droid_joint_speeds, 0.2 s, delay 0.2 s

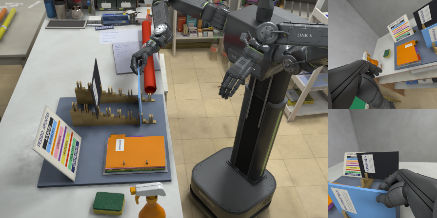R joints 118 67 -122 130 -145 52 -42, 541 -204 167, 46 57 -68, 81 -59 6, 0, tips 12 34 104, 20 46 105, 6 46 105, -8 34 48, -18 34 44. L joints -11 130 38 121 105 -64 55, 444 222 306, 0 0 -100, -100 0 0, 81, tips 13 10 103, 18 -89 104, 3 -90 105, -11 -90 102, -24 -88 86. Torso joints 803. Base. Camera 1166 801 990, -45 -60 -66, -80 59 1

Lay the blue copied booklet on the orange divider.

[0.48, -0.01, 0.01, -0.05, 0.54, 0.00, -0.20, 1.00, 0.000, 0.000, 0.000, 0.000, 0.000, 0.000, 0.000, 0.000, 0.000, 0.000, 0.000, 0.000, 0.000, 0.000, 0.000, 0.00, 0.00, 0.00, 0.00, 0.00, 0.00, 0.00, 0.00, 0.000, 0.000, 0.000, 0.000, 0.000, 0.000, 0.000, 0.000, 0.000, 0.000, 0.000, 0.000, 0.000, 0.000, 0.000, -0.001, 0.000, 0.000, 0.00]
